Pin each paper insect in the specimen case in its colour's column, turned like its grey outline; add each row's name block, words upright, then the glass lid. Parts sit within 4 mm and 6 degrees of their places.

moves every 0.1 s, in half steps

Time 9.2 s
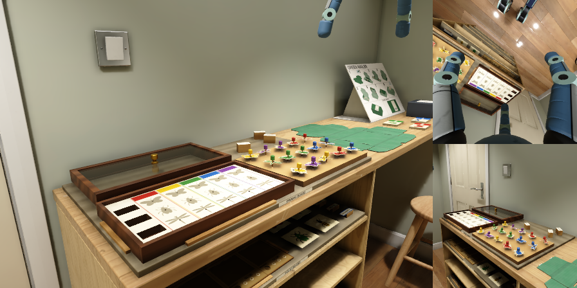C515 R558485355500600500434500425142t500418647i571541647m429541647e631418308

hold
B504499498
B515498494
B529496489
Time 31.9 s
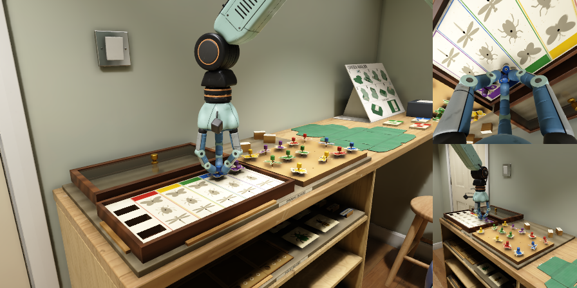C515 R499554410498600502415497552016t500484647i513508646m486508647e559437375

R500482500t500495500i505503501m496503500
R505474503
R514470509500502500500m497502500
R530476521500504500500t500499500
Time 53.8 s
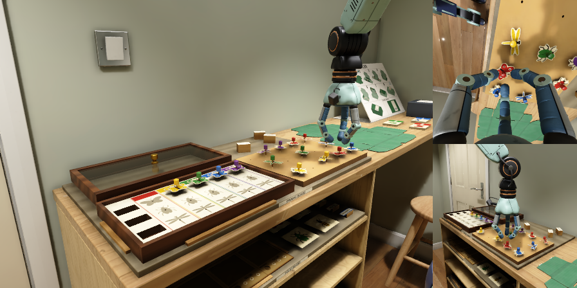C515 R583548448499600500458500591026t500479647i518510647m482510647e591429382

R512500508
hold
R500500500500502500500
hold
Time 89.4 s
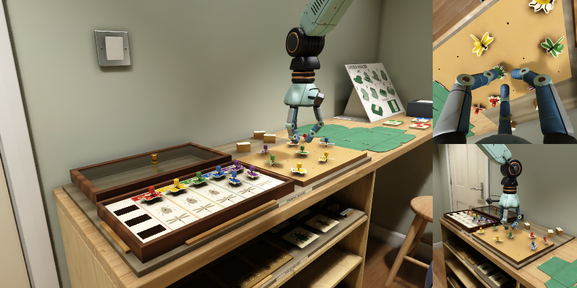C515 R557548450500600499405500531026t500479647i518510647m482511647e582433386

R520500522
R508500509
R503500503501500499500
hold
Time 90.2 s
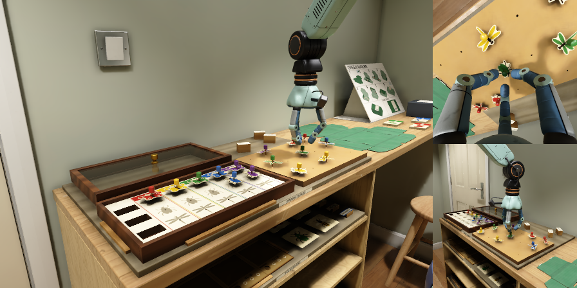C515 R559550452500600500405500530026t500479647i518510647m482511647e582434388

R500526500
R500524500
R500516500
R500508500
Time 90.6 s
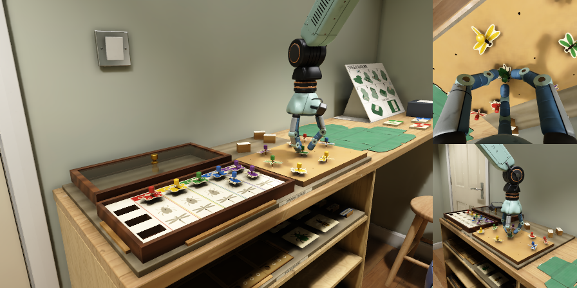C515 R559555452500600499405500530026t500479647i518510647m482511647e581436390

hold
hold
R500500500t500505500i495497500m505497500
hold
Rt500505500i495497500m505497500
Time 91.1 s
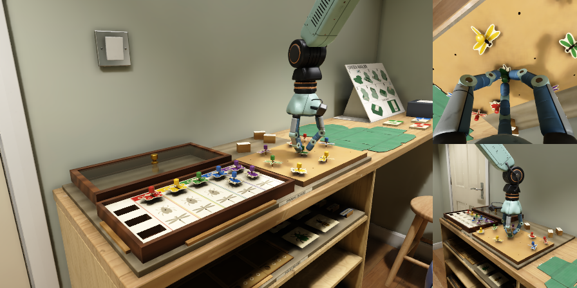C515 R559555452500600500405500530019t500483647i515509647m485509647e581436390

Rt500505500i495497500m505497500
Rt500505500i495497500m505497500
Rt500505500i495497500m505497500
Rt500505500i495497500m505497500
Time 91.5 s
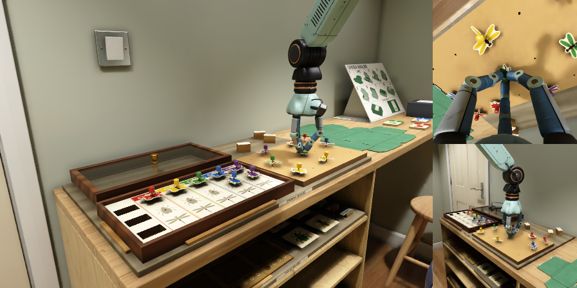C515 R559555452500600500405500530008t500488647i511506648m489506648e581436390

Rt500504498i494497497m506496497
Rt500509494i487493491m513492491
Rt500514491i481489486m519489486
Rt500515491m519489486
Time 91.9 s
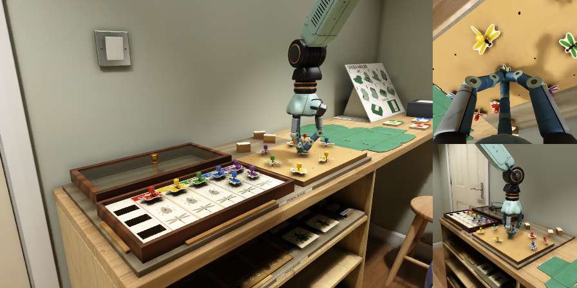C515 R559555452500600500405500530006t500489646i509505647m491505647e581436390

Rt500514492
hold
hold
R500490500
R500478500
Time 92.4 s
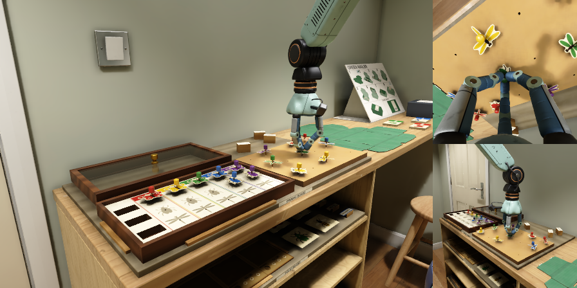C515 R559554452500600500405500530005t500489646i509505646m491505647e581435390

R499462499
R493452493
R481452482500502500500
R466460468500504500500
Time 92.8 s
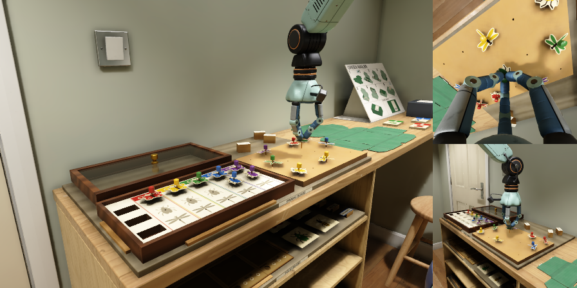C515 R558546451500600500405500531005t500489646i509505646m491505647e583432385

R447476450500506500500
R433488437500508500500
R425494428500510500500
R422500425500512500500
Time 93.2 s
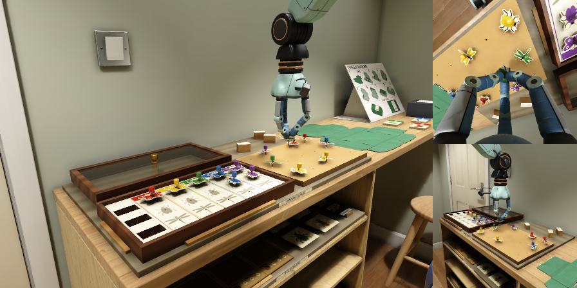C515 R545541439500600500407500536005t500489646i509505646m491505647e581429377

R422500425499512501500
R421500423499512501500
R421500423499512501500
R419500422499510501500
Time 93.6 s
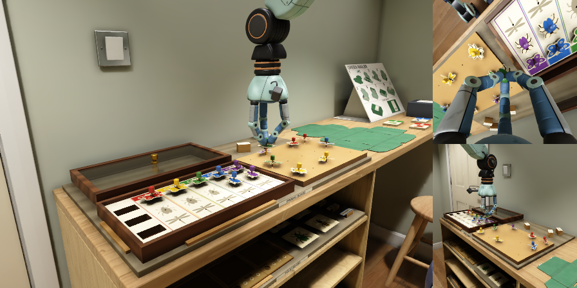C515 R526541420500600501411500545005t500489646i509505646m491505647e577428371

R421500423499510501500
R422502425499512501500
R420502426499512501500
R420502426499510501500
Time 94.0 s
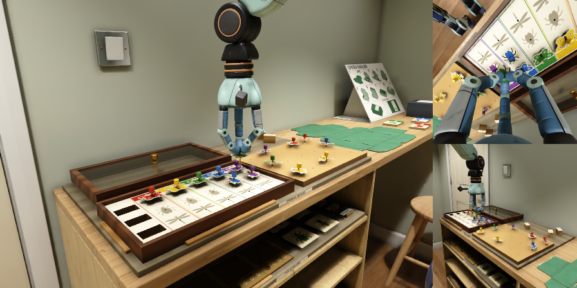C515 R508541403500600500415500553005t500489646i509505646m491505647e570429368

R434508438499508501500
R446516449500508500500
R465524467
R481526482499502501500
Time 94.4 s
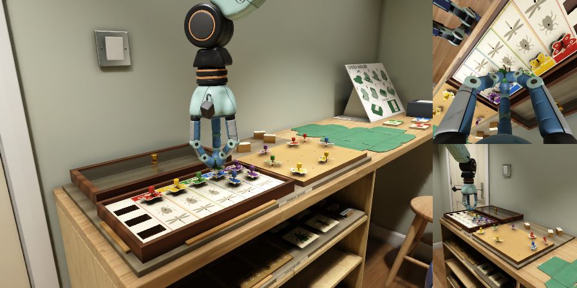C515 R497544392501600501418500557005t500489646i509505646m491505647e563432366

R493520493
R499510499
hold
hold
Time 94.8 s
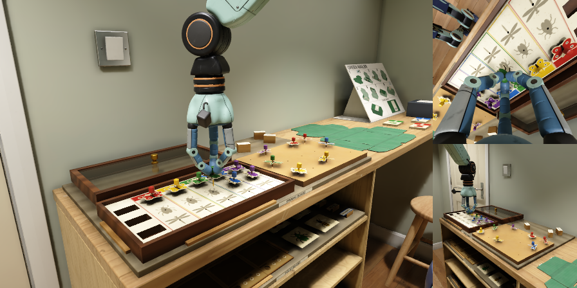C515 R496547391500600500418500557005t500489646i509505646m491505647e561433366

hold
R500508500501502499500
R497514500504502499500
R497516500
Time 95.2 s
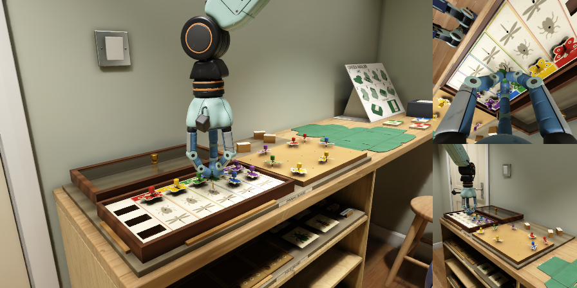C515 R495549391501600502419500558005t500489646i509505646m491505647e560434367

R500512500i481491487
R501510499
R500508500
hold
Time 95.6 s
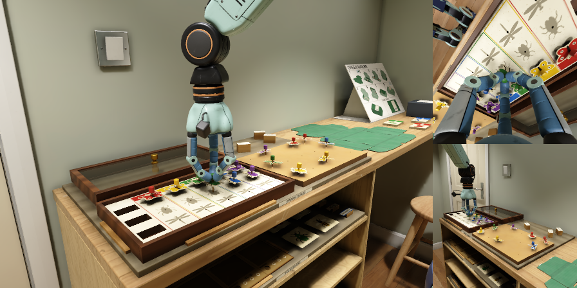C515 R495551391501600502419500558005t500489646i509505646m491505647e559434367

R500502500
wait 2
R500506500
R503510500
R503512500
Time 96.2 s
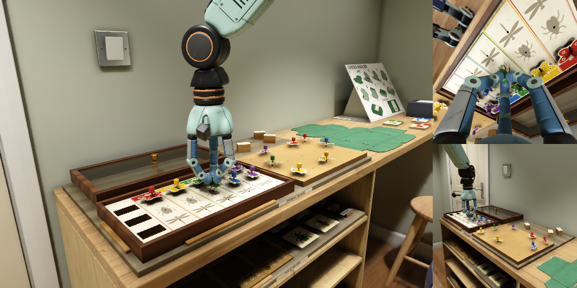C515 R496553391501600502419500558005t500489646i509505646m491505647e559435367

R503512500
hold
R500502500t500510495i486493492m515492491
Rt500503498i495497497m505497497
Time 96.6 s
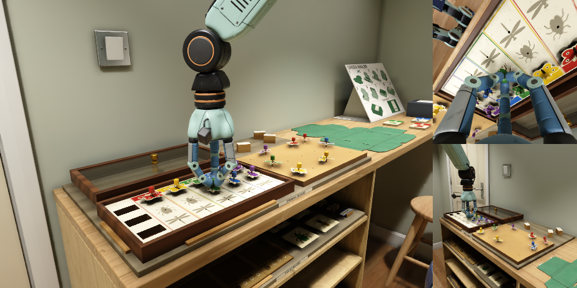C515 R496554391501600502419500558005t500489646i509505646m491505647e558435367

Rt500499500i501500500m499500500
Rt500497500i503501500m497501500
Rt500496500i503502500m497502500
hold
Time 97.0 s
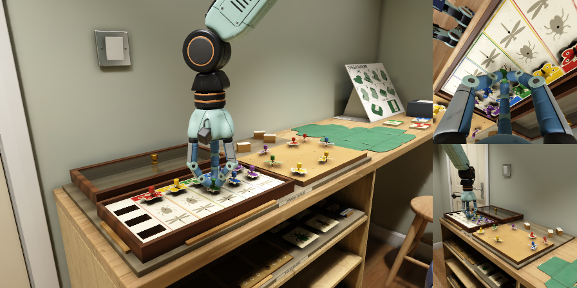C515 R496554391501600502419500558011t500486646i512506646m488507647e558435367

Rt500499500i502502500m498502500
Ri502501500
Rt500499500
hold
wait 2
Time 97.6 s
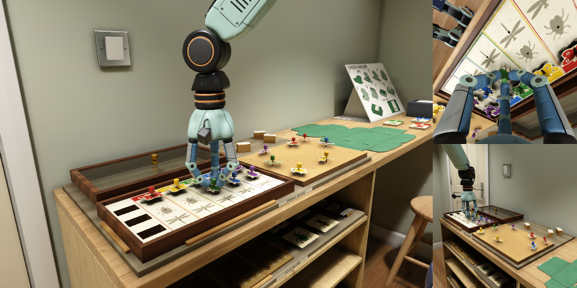C515 R496554391501600502419500558017t500484646i514508646m486508647e558435367

R500490500
R501480501t500495501i504503501m496502500
R508472503
R518470508499496499500i503502500
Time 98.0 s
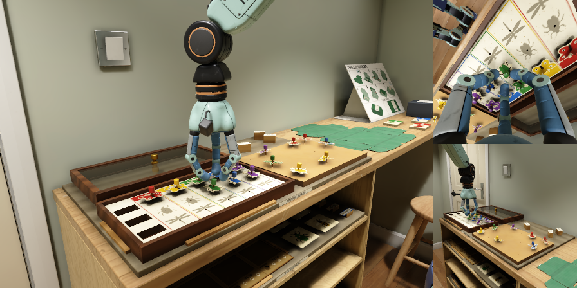C515 R497549391501600502418500558024t500479647i517510647m483510647e560434367

R534476517499486499500t500499500
R555488529500476500500
R572496535500470500500
R581500540500466500500
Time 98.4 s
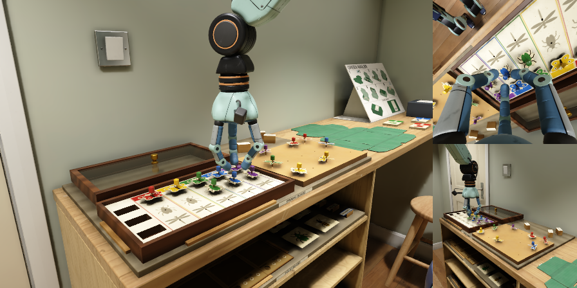C515 R510547398500600501409500541026t500479647i518510647m482510647e568430367

R586502542500464500500
R586502542497464500500
R586502542499464499500
R586502542500464500500
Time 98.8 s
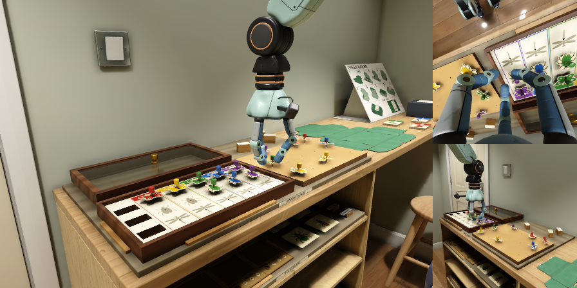C515 R529548408499600500401499515026t500479647i518510647m482510647e578426367

R584502540499464499500
R577502538499466499500
R561502532501472499500
R544502522501480499500
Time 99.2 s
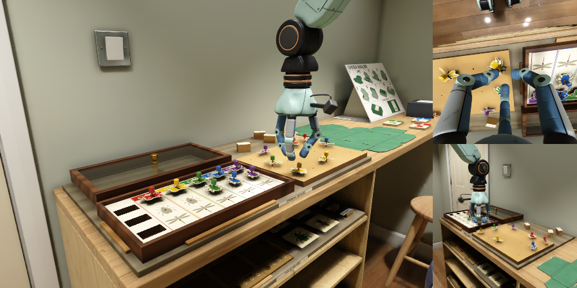C515 R544548415499600500400499492026t500479647i518510647m482510647e584424367

R526500511500488497500
R512500505
hold
R501500501500500500500
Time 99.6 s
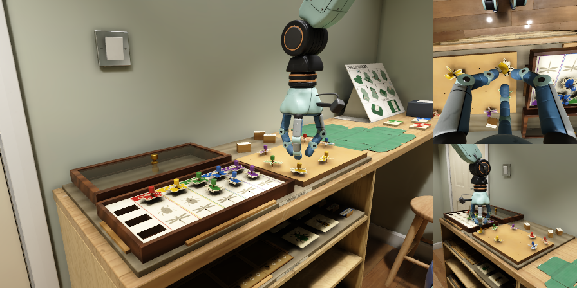C515 R547548416500600500401500489026t500479647i518510647m482510647e584424367

R500500500
hold
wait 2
R500508500
R500516500
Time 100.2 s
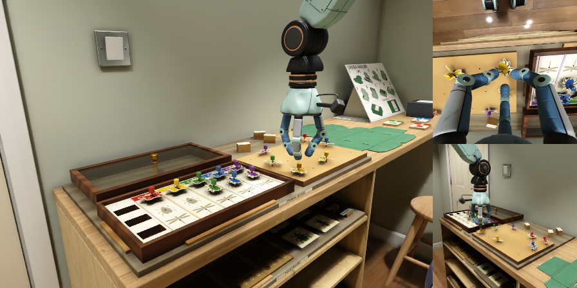C515 R547548416500600500401500489026t500479647i518510647m482510647e584424368

R500524500
R500526500
R500522500
R500516500
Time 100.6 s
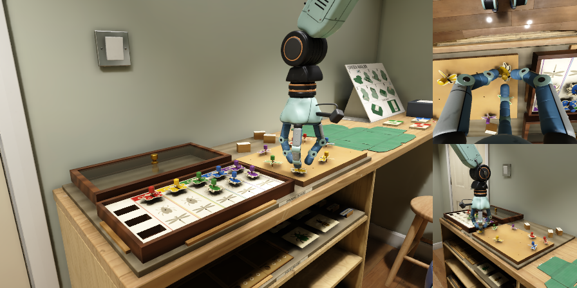C515 R547554416500600500401500489026t500479647i518510647m482510647e582426371

R500508500
hold
hold
Rt500506500i496497500m505497500
hold
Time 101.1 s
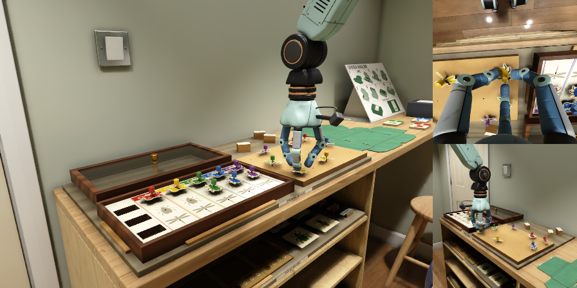C515 R547555416500600500401500489024t500480647i517510647m483510647e581426371

Rt500506500i496498500m505497500
Rt500506500i495498500m505497500
Rt500506500i495498500m505497500
Rt500506500i495497500m505497500
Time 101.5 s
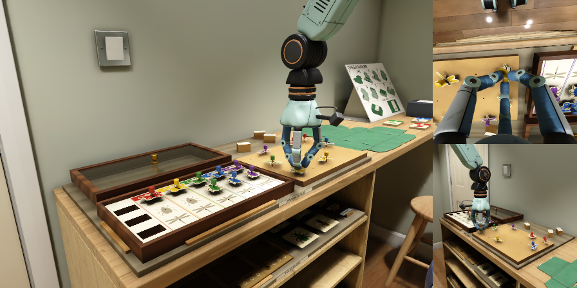C515 R547555416500600500401500489010t500488647i512507647m489507647e581426371

Rt500502499i499499499m502499499
Rt500506496i492495495m509495494
R500502500t500512493i485491490m515491490
Rt500515491i481489487m519489487
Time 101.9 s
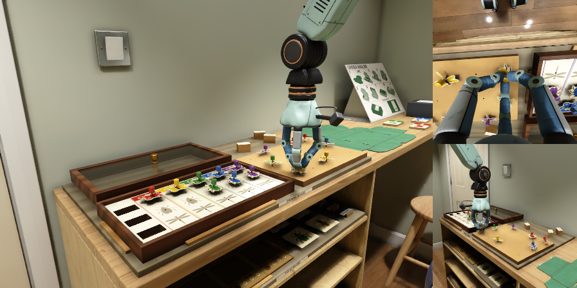C515 R547555416500600500401500489006t500490646i511506646m491506646e581426371

hold
hold
R500490500
R499480499
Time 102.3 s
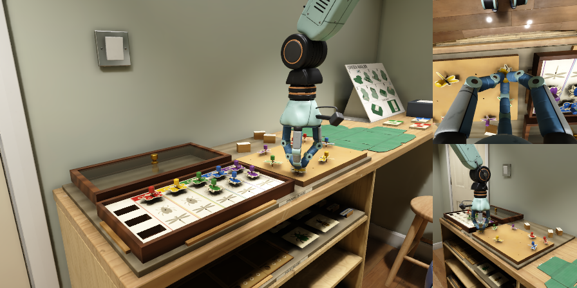C515 R547554416500600500401500489005t500491646i510506646m491505646e582426371

R497464500
R495454497
R482454489500504500500
R464460481500510500500
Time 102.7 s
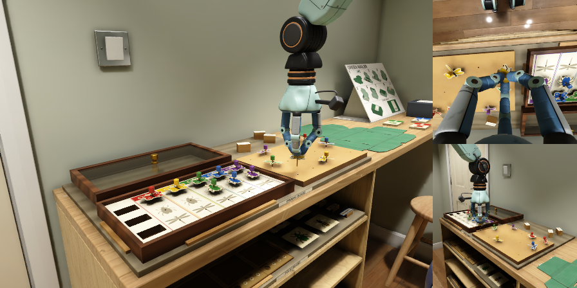C515 R545545415500600500401500490005t500491646i510506646m491505646e585424366

R442472469500518500500
R426486459500524500500
R416494454500530500500
R409500450499532501500
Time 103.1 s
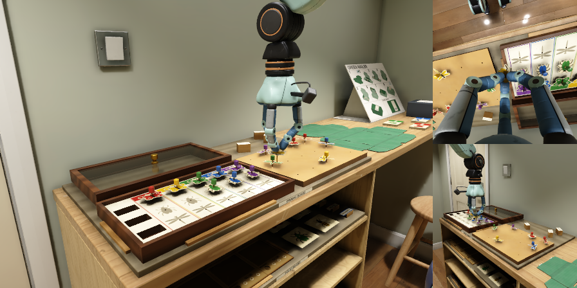C515 R530541407500600501400500508005t500491646i510506646m491505646e582424364

R406502450499532501500
R406502450500532500500
R406500450500532500500
R405500448499532501500
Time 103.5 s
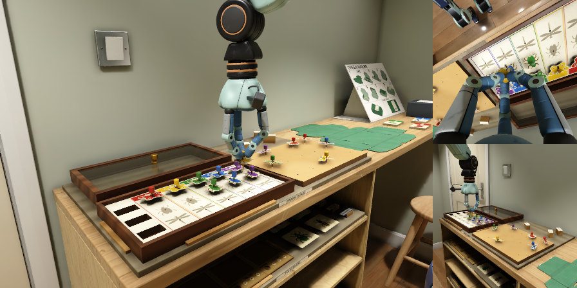C515 R509541395501600501405501531005t500491646i510506646m491505646e572427365

R408500448499532501500
R411502451500532503500
R424510458500526503500
R442518469499520501500
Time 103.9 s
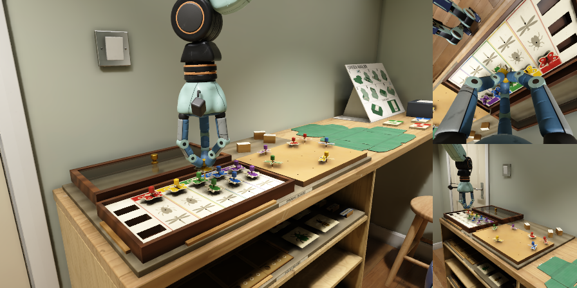C515 R491542385501600500414500552005t500491646i510506646m491505646e561433364

R461524481499512501500
R481526490500506503500
R493520495t500513493i482489488m519491488
R499510499
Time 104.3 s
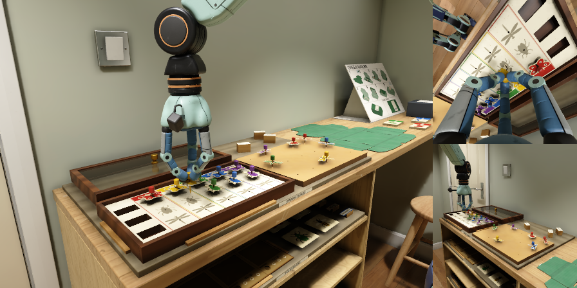C515 R485547382500600500418500557005t500491646i510506646m491505646e555436364

R500504500
hold
hold
hold
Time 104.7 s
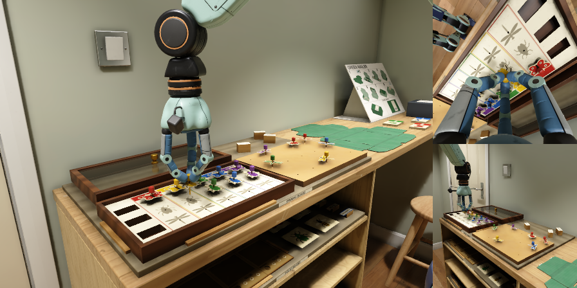C515 R485547382500600500418500557005t500491646i510506646m491506646e555436364

R500506500500494500500
R501512501500490500500
R501514501
R500512500
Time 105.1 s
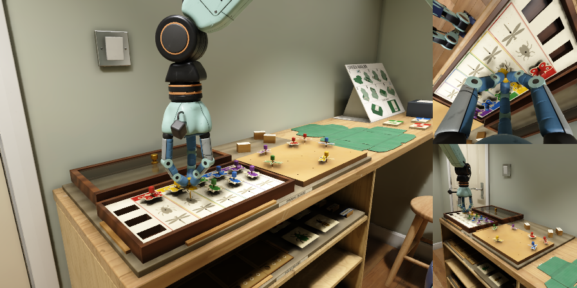C515 R485550382500600500415500553005t500491646i510506646m491506646e554437364

R500510500
R500508500
hold
R500502500
hold
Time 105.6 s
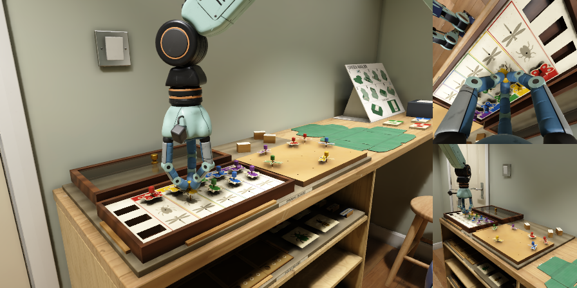C515 R485551382500600500415500553005t500491646i510506646m491506646e553437364

hold
R501504499
R503510500
R503514500
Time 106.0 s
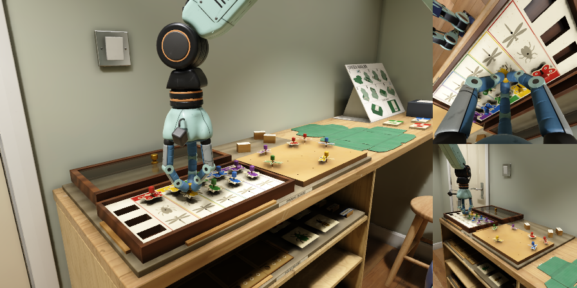C515 R485553382500600500415500553005t500491646i510506646m491506646e553438365

R503512500
hold
R500502500t500510495i486492491m515492491
R500502500t500503498i495497497m505497497
